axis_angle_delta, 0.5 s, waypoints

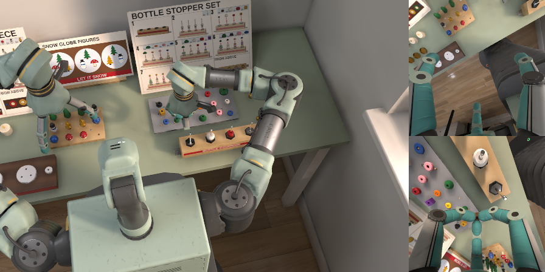R 446 -179 112, 1 0 -100, -46 89 0, 8, tips 0 -11 132, 10 6 133, -11 6 132. L 352 153 375, 0 0 -100, 0 -100 0, 142, tips 0 82 147, 71 -41 147, -71 -41 147. Base. Camera -248 -54 1315, 45 -13 -88, -22 -98 3

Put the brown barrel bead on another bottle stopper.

right position: -5.8 -0.9 2.9; rotation: -0.02 0.02 -1.00 9.4; gripper: 0.0; thumb: 0.0 0.4 -0.2; index: -0.7 -0.4 -0.5; middle: 0.7 -0.4 -0.5
left position: -0.1 0.0 0.0
base: 0.0 0.0 0.0
